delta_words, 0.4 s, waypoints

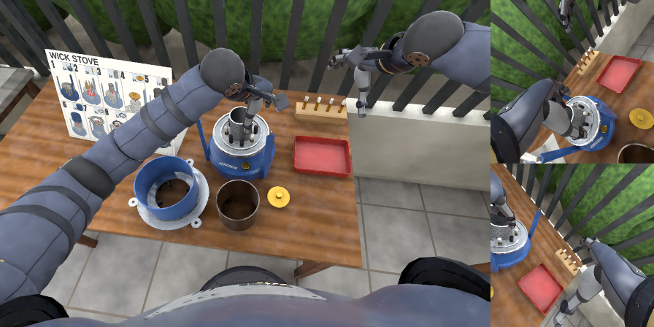R 238 411 434, 0 100 0, -22 0 98, 96, tips 15 -34 109, 21 126 110, 4 127 111, -13 128 107, -30 122 87. L 32 459 401, 0 100 0, -54 0 -84, 58, tips 15 3 124, 15 -97 125, 6 -44 74, -10 -41 66, -22 -40 59. Base. Head -5 60. Camera 737, 0 87 50, 100 0 0

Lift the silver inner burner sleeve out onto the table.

R right 0t500500500i500500499m500499500r500500500l500500500 L left 42 down 29 away 59 tipaway 0 close 1t500500500i500500501m500500500r500500500l500500500 E501499
